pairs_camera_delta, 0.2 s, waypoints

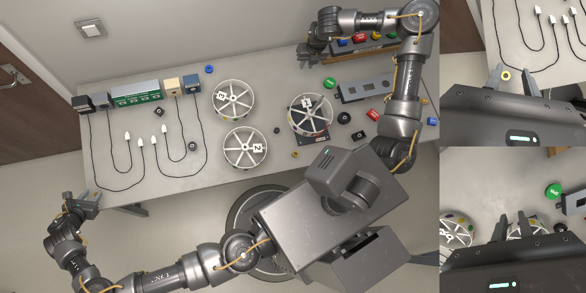R 345 -324 1258, 1 28 96, 100 -3 0, 24. L -479 178 1192, 9 -44 90, 99 12 -4, 41. Base. Camera 1269, 0 -28 -96

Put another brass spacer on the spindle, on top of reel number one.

R: position x=+0 y=+0 z=+0 rotation rx=-0.1 ry=+0.0 rz=+0.0 | L: position x=-11 y=+3 z=+10 rotation rx=+2.0 ry=+3.2 rz=+9.0 | base forward=+0 left=+0 turn_left=+0.0
